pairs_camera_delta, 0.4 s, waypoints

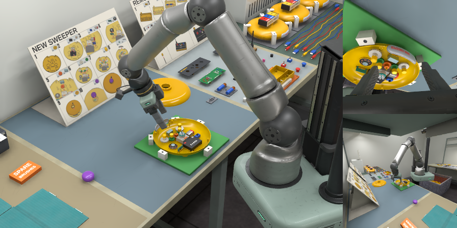R -29 12 1784, 45 72 52, -2 -58 82, 79. Base. Camera 1112, 0 -82 -58

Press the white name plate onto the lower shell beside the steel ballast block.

position x=+15 y=+5 z=-10 rotation rx=-4.1 ry=-32.9 rz=-4.2 | base forward=+0 left=+0 turn_left=+0.0
